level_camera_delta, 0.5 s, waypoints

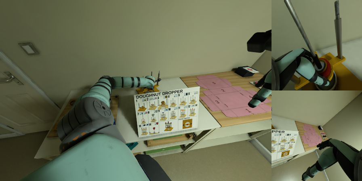R 299 173 159, 0 100 0, 79 0 61, 81, tips 13 -10 103, 18 89 104, 3 90 105. L 111 547 629, 38 90 21, 44 3 -90, 51, tips 13 4 104, 13 -83 106, 5 -36 62. Base. Head 52 41. Camera 655, -3 69 73, 100 4 0

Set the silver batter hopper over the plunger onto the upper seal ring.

R500500500 L500325500t500500500i500500500m500500500 B500500500
